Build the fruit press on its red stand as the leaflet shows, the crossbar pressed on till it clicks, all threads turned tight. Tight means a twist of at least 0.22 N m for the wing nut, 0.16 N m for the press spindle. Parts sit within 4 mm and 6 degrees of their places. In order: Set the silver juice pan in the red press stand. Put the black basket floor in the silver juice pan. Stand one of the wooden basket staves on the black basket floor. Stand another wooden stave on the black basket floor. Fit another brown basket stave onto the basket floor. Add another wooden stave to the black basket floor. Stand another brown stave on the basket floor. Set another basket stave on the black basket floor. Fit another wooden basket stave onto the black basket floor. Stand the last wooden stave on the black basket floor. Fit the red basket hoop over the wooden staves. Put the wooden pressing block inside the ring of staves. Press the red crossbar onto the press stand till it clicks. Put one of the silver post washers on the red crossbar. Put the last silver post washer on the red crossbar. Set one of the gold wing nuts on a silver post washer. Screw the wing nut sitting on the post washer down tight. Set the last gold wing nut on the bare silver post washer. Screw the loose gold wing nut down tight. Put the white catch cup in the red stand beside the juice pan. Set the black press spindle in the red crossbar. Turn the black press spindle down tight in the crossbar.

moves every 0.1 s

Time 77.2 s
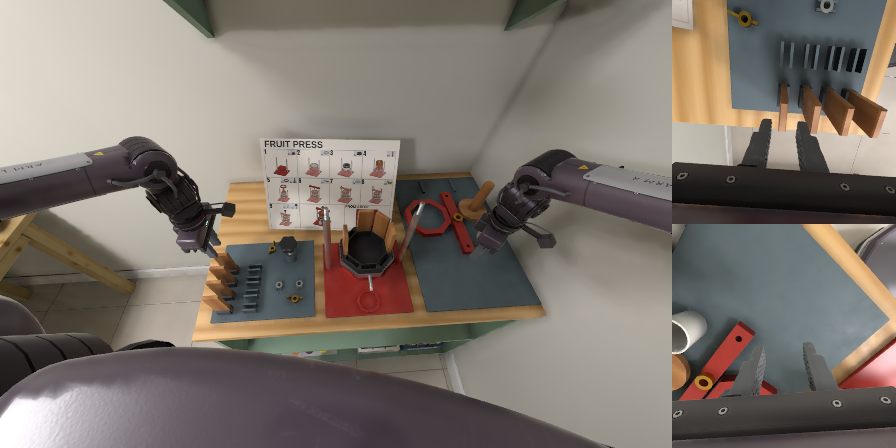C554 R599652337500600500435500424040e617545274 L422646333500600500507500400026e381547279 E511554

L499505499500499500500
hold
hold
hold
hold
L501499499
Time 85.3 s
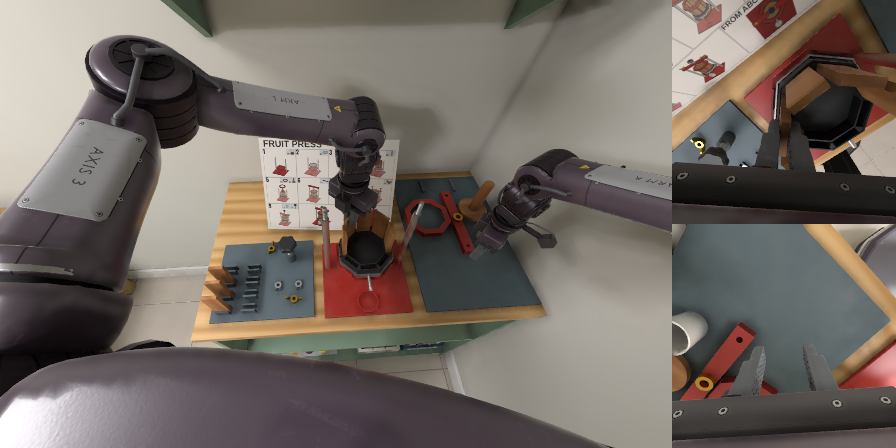C554 R599652336500600500435500424040e616545273 L511635349499600500575500434009e449536320 E511554

hold
L499499499500500499513
hold
L499499499500500500500
hold
hold
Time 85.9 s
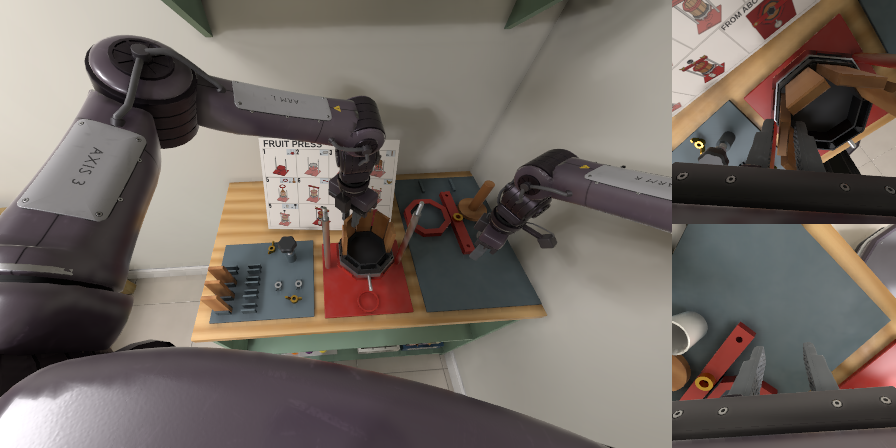C554 R599652336500600500435500424040e616545273 L512635349500600500575500434022e449536320 E511554

hold
hold
L498500499
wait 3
L499480499500501500500e501489498
L496461500500503500504e496477495
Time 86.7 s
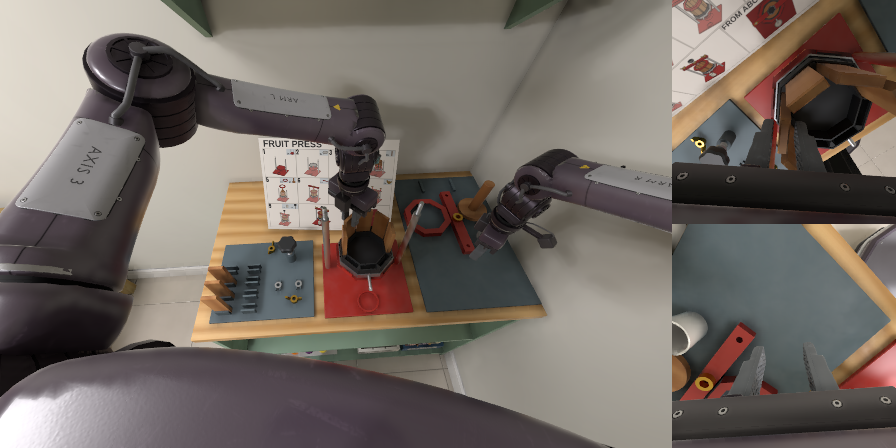C554 R599652336500600500435500424040e616545273 L511632349500600500575500434022e448534320 E511554

L483455504501507500500e486473493
L467460506500511500500e475476492
L452479505500513500500e463486492
L441501500500513500500e456496491
L439514491499513500500
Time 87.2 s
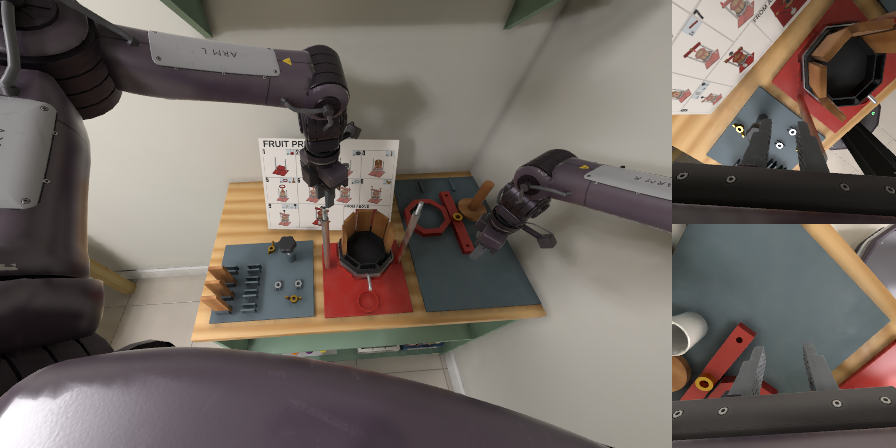C554 R599652336500600500435500424040e616545273 L492618351500600501560501420026e430524315 E511554

L441516483500513500500
L444518477500513500500
L445519475500513500500e456508479
L445520475500513501500
L445520475500512500500e456520472
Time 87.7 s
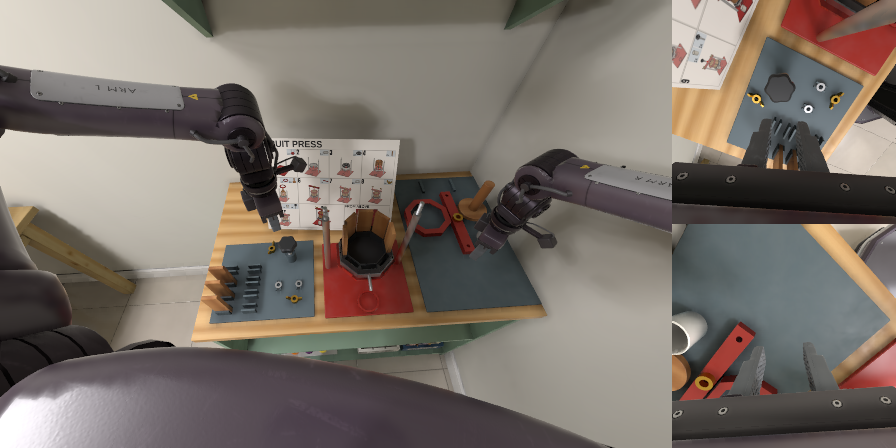C554 R599652336500600500435500424040e616545273 L461628340500600500538500408026e403528303 E511554

L445520475500512500500e455525466
L445520475500513500500e460528462
L446520475500513501500e464531458
L448521476500513501500e469530456
L457523480500511500500e478525463
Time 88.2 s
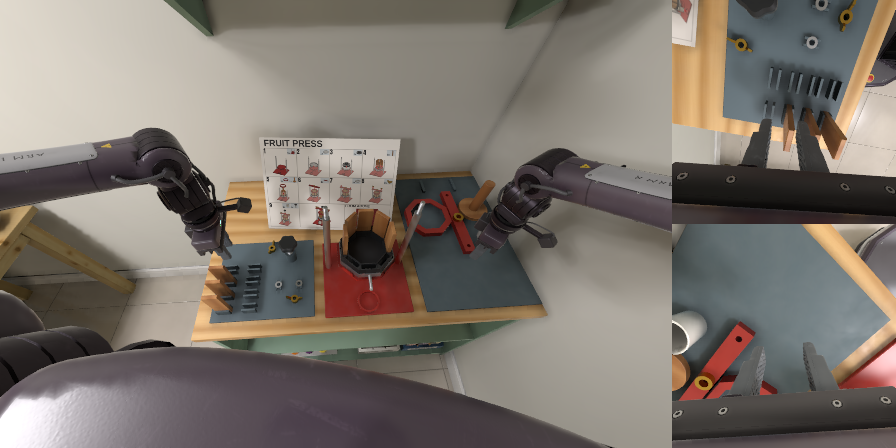C554 R599652336500600500435500424040e616545273 L435638328500600500518500402026e381544279 E511554

L468523485500508500500e488516476
L483515492500505501500e496507490
L496504498e500501501
L501499499e501499504
Le501499504
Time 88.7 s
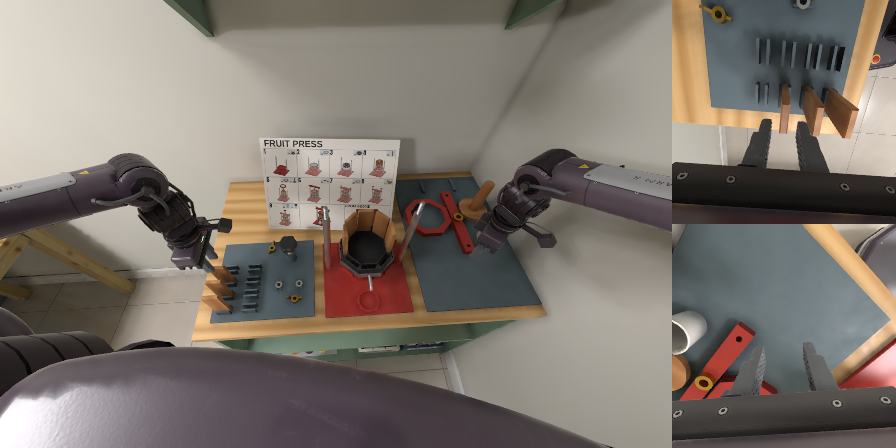C554 R599652337500600500435500424040e616545273 L423646323500600500507500400026e378549272 E511554

hold
L500500498
L500506499
L501512499
L501516500
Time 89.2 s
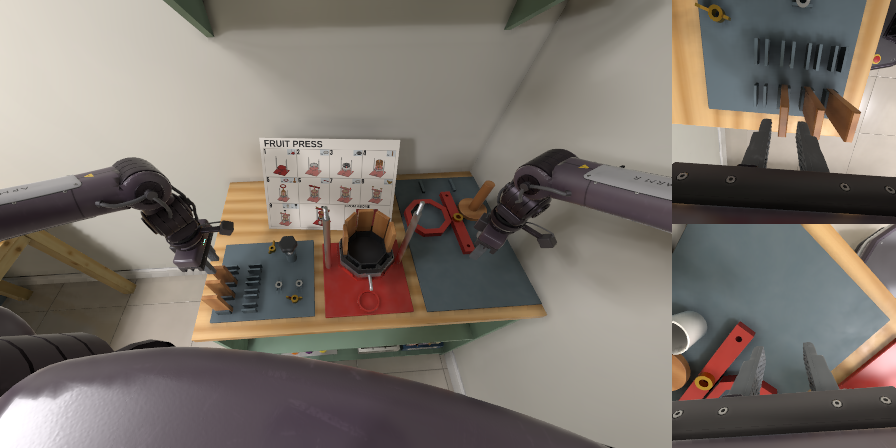C554 R599652337500600500435500424040e616545274 L423649323500600500507500400026e378549273 E511554

Re498501503 L500517499e503504509
L500514498
L500510498
L500505499
hold
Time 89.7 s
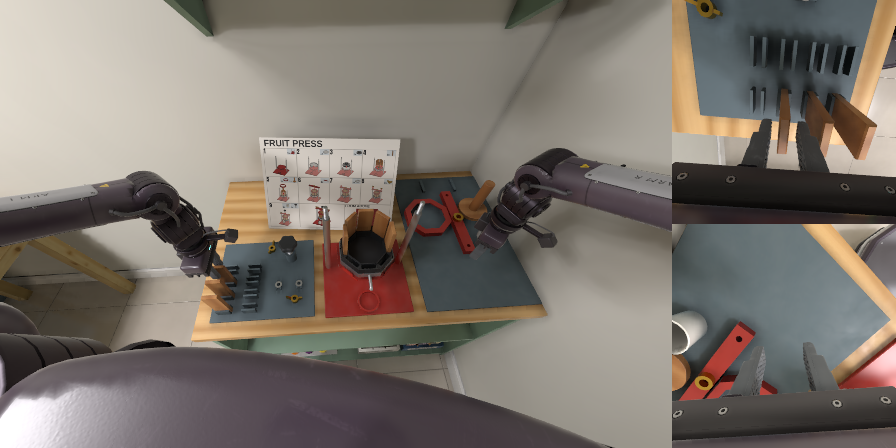C554 R599652336500600500435500424040e616545273 L423656323500600500507500400026e379550275 E511554

L501499499
L501499499500500500474
hold
hold
hold
